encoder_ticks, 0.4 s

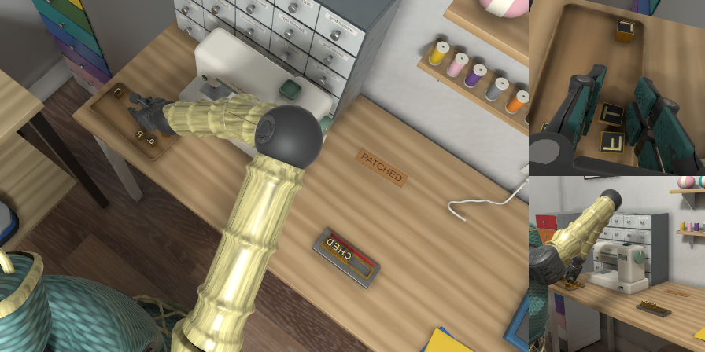R joints 119 0 44 106 27 8 97, 676 278 47, 24 64 -73, 94 -34 1, 34. Torso joints 541. Camera 176 -281 1286, 36 11 -93, 44 -90 6
3403,2051,2548,3250,2350,2137,3155,34,541

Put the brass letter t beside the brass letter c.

3403,2051,2548,3250,2350,2136,3154,16,541
